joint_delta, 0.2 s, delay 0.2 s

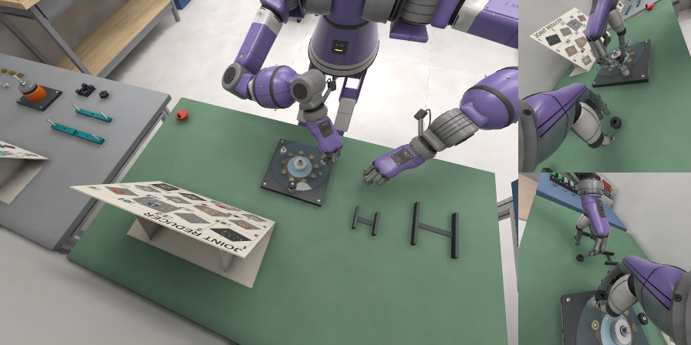R joints 78 20 -57 114 45 -83 23, 456 62 78, 0 0 -100, 64 77 0, 17, tips 15 30 124, 24 62 126, 7 61 125, -10 43 55. L joints 130 71 -124 115 92 -33 -11, 459 225 44, 0 0 -100, -64 77 0, 35, tips 15 -22 124, 24 -72 125, 6 -71 125, -10 -40 66. Torso joints 419. Base. Camera 877 59 696, -42 -24 -88, -36 93 -8

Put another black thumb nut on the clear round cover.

R487504494497489514495485t502519494i498488496m500493497r500499501 L500500500500500500500501t500500500r500500500
